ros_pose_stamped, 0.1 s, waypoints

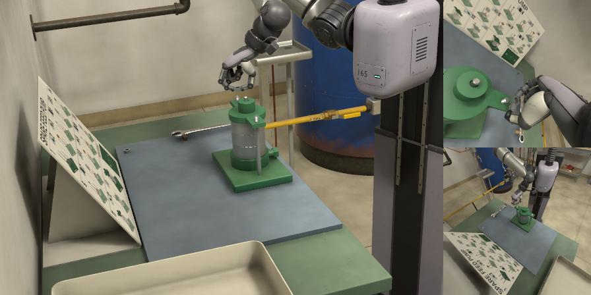R 389 -184 190, 0 0 -100, 68 -74 0, 6, tips 15 25 90, 15 51 91, 5 38 53, -8 36 47. Base. Camera 1228 890 658, -53 -74 -41, -79 61 -8
pose: {position: {x: 0.3891, y: -0.1838, z: 0.1896}, orientation: {x: 0.932, y: 0.363, z: 0.002, w: 0.001}}
gripper: {position: 0.0064}
thumb: {thumb_x: 0.0148, thumb_y: 0.0254, thumb_z: 0.0902}
index: {index_x: 0.0150, index_y: 0.0510, index_z: 0.0913}
middle: {middle_x: 0.0053, middle_y: 0.0378, middle_z: 0.0531}
ring: {ring_x: -0.0082, ring_y: 0.0359, ring_z: 0.0468}
base: {forward: 0.0000, left: 0.0000, turn_left: 0.000}

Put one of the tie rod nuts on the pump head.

pose: {position: {x: 0.3941, y: -0.1797, z: 0.1765}, orientation: {x: 0.935, y: 0.355, z: 0.003, w: 0.001}}
gripper: {position: 0.0000}
thumb: {thumb_x: 0.0154, thumb_y: 0.0311, thumb_z: 0.0880}
index: {index_x: 0.0160, index_y: 0.0453, index_z: 0.0888}
middle: {middle_x: 0.0053, middle_y: 0.0373, middle_z: 0.0533}
ring: {ring_x: -0.0081, ring_y: 0.0350, ring_z: 0.0476}
base: {forward: 0.0003, left: 0.0004, turn_left: 0.000}
